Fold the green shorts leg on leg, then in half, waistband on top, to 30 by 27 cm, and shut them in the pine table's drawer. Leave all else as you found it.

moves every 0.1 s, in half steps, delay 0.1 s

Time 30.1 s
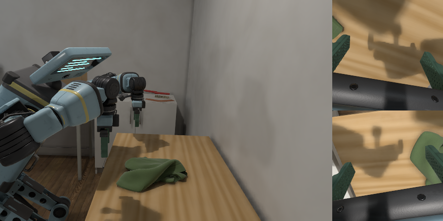C515 R453590451500600500483501599110e411561391 L466607575500600500484500599110e418562634

hold
B505500498
B517498494
B532496488
B545495483
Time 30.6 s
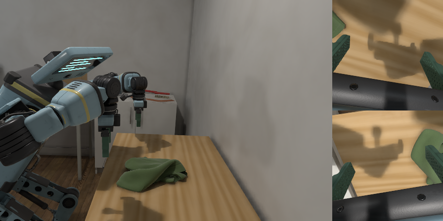C515 R456590450501600499484501599110e413561391 L471607573501600500485500599110e422562634

B552495479
B555494479
B551494481
B541495484
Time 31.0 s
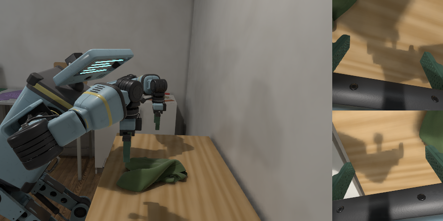C515 R475590444500600499490501600110e427561388 L498607567500600500491500600110e450562630

B527497489
B511499495
hold
hold
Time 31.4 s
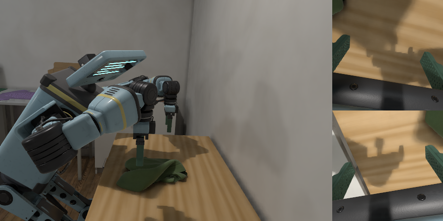C515 R484591440500600500493500600110e435561386 L510607563500600500494500600110e467562627

hold
hold
hold
hold
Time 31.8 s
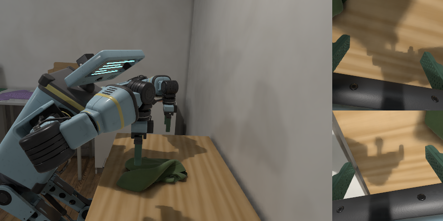C515 R483590441500600500493501600110e434561386 L509607563500600500494500600110e466562627

hold
hold
L509504478500514500494
L515508454500528500487
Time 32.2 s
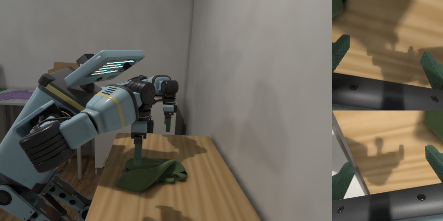C515 R483590441500600499493501600110e435561386 L509607562500600500495500600109e466562627

L516512444500532500500
L517510446500532500494
L516510449500534500500
L516512449500534500494
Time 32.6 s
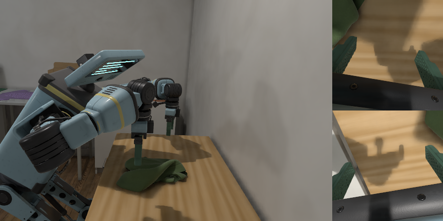C515 R483590441500600499493501600110e435561386 L513609550499600500520500598091e471563617

L516512449500532500500
L516510449501532497494e514498448
L516510447499532498500
L516510447500532500493
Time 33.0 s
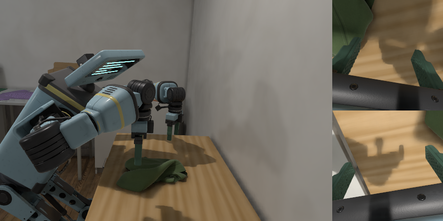C515 R483590441500600499493501600110e435561386 L516612539500600500544500590079e475564606

L517510446500532500500
L517510446500532500494
L518510448499532498500
L516510449499532498494
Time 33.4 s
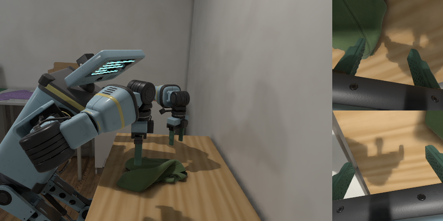C515 R483590441500600499493501600110e435561386 L520614527499600500565500576066e477566593

L516510449500532500500
L516510452500530500500
L510508470499518498500
L502502490499506498500
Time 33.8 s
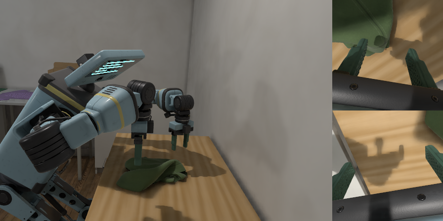C515 R483590440500600499493501600110e435561386 L523616517499600500580500559060e478568579

hold
hold
L508516494500498500497
L513532486500498500494
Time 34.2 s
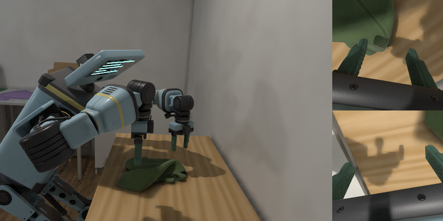C515 R483590441500600499493501600110e435561386 L524617516500600500581500559060e477569578

L514540484502498499500e496516475
L511540487502496499497e497512477
L510538488500496500500
L507538492
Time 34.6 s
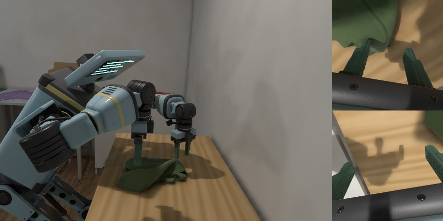C515 R483590441500600499493501600110e435561386 L527625513500600501580500561051e477572573

L506540495499498498500
L504542498
L501542497
L501538497
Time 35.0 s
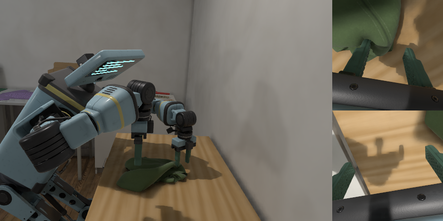C515 R483590441500600499493501600110e435561386 L527634512500600500579500562051e477577571

L502524499
hold
L500500500
hold
L500500500500500500489
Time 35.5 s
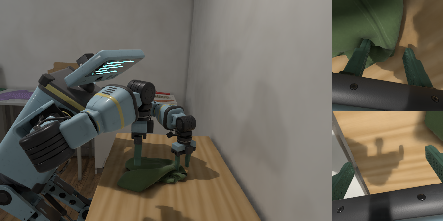C515 R483590441500600500493501600110e435561386 L528638512501600500579500562051e477580570

hold
hold
hold
L500502500500500500490
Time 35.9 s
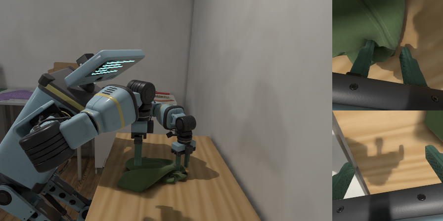C515 R483590441500600500493501600110e435561386 L528638512500600500579500562040e477580570

hold
L500502500500500500490
hold
hold
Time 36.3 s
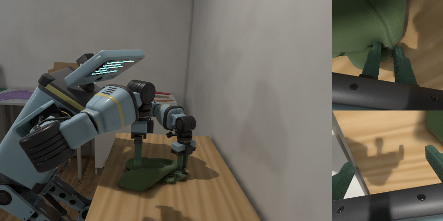C515 R483590441500600500493501600110e435561386 L527638512500600500579500562020e477580570

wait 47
L500500500500500500490
hold
L500502500
hold
hold
hold
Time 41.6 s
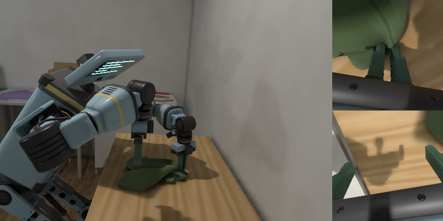C515 R483590441500600500493501600110e435561386 L527639512500600500579500562010e477580570

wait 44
L500500500500500500495
L500500500500500500495
hold
hold
L501502502
hold
hold
hold
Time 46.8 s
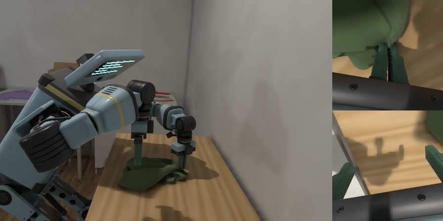C515 R483590441500600500493501600110e435561386 L527639512500600500579500562004e477580571

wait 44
L490474503499500498500
L480448508496500497500
L476436510495500496500e506460546
L475440508495500496500e503462541
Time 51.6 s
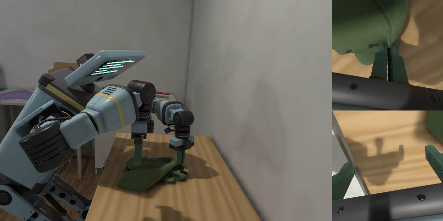C515 R483590441500600500493500600110e435561386 L525631513502600498579500562004e478577575

L477438507494500496500e501464538
L479438506494500496500
L479438506494500496500
L479438506494500496500
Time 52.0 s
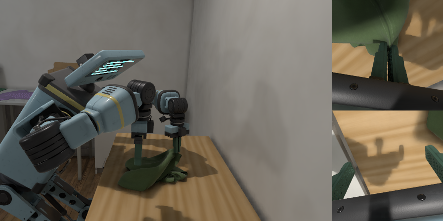C515 R483590441500600500493500600110e435561386 L520618514506600494579499562004e478569584

L482436505492500493500
L481436503489502492500
L481436503490502494500e492470529
L481436503490500494500e490464525
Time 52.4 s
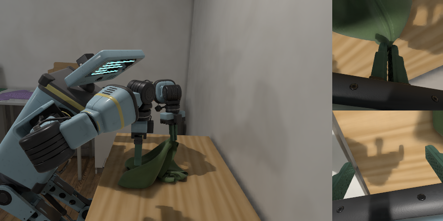C515 R483590441500600500493500600110e435561386 L515604516511599487579499561004e477563591

L483436502489500492500
L483436502490500494500
L484434504490500494500
L482434505491500491500
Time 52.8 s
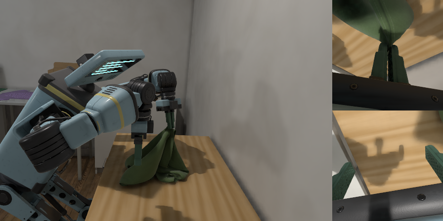C515 R483590441500600500493500600110e435561386 L511589516516597479579500561004e475556596

L484436504489500492500
L483434502489500492500
L483434502490500494500e485468514
L485434501490500494500
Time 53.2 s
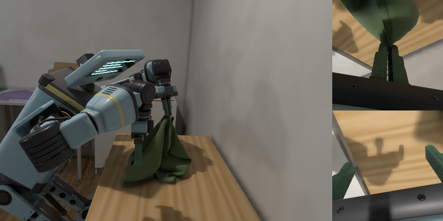C515 R483590441500600500493500600110e435561386 L508575517523593472579499562004e473551601

L485434501489500492500
L485434501489500492500
L486432503489500492500
L487432500491500491500
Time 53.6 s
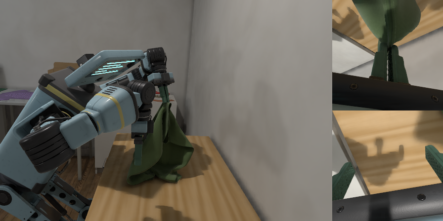C515 R483590441500600500493500600110e435561386 L504561517528589465579500562004e469545603

L487432500491500491500e484470504
L487434500490500494500e484470504
L491448500491500496500
L496478500496500497500
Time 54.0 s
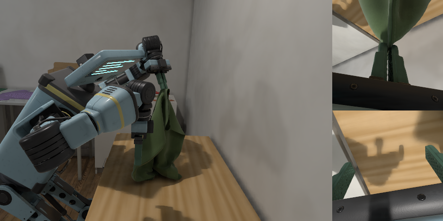C515 R483590441500600499493501600110e435561386 L502546517533585458579500562004e466539604

L500496500
hold
hold
hold
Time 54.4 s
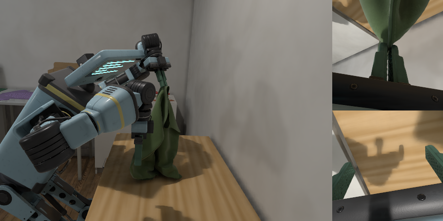C515 R483590441500600499493501600110e435561386 L502545517533584458579500562004e466538604

hold
hold
hold
hold
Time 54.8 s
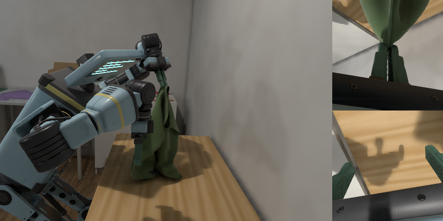C515 R483590441500600500493500600110e435561386 L502545517533584458579500562004e466538604

hold
hold
hold
hold
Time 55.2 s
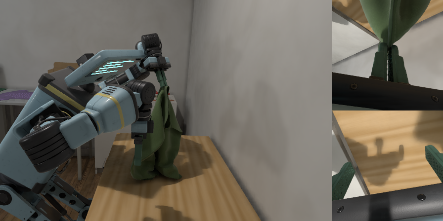C515 R483590441500600500493500600110e435561386 L502545517533584458579500562004e466538604

hold
hold
hold
hold
